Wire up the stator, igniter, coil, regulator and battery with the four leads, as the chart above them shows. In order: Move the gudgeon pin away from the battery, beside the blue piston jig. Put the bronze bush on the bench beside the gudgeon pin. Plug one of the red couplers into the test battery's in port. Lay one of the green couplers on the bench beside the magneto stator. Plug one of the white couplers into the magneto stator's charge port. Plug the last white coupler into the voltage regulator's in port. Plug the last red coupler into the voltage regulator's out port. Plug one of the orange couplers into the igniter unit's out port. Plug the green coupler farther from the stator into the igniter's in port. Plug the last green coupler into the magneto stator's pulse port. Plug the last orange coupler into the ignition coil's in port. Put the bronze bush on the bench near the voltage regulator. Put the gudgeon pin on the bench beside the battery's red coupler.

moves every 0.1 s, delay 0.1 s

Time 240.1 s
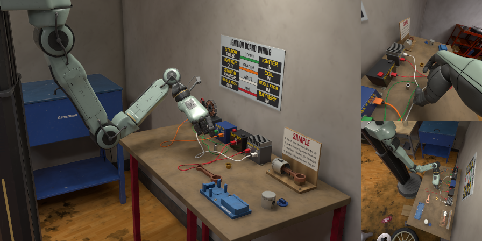C521 R525664646541590516535500406036t518518638i520594639m508552590r487548580e421663629

R474493485505500487500t500499501
R480495489504500490500t501499501
R488497493503500494500
R495500497501500497500
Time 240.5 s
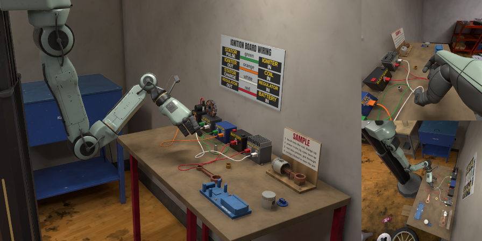C521 R515661641556580522536500407038t519517639i520595640m508552590r487548580e407667621

hold
hold
hold
hold
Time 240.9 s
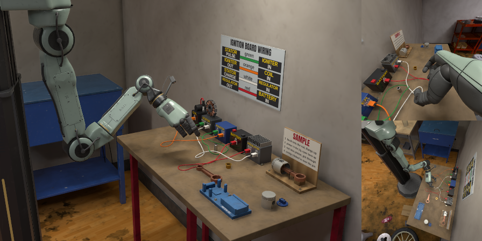C521 R514661640557579522536500407038t519516639i520595640m508552590r487548580e406667620

hold
hold
hold
hold
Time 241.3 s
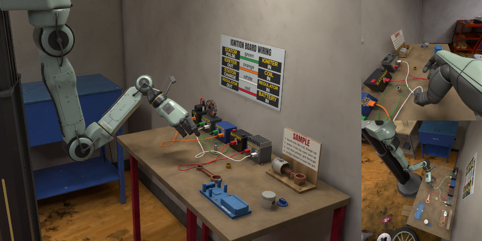C521 R514661640557579522536500407038t519516639i520595640m508552590r487548580e406667620

hold
hold
hold
hold
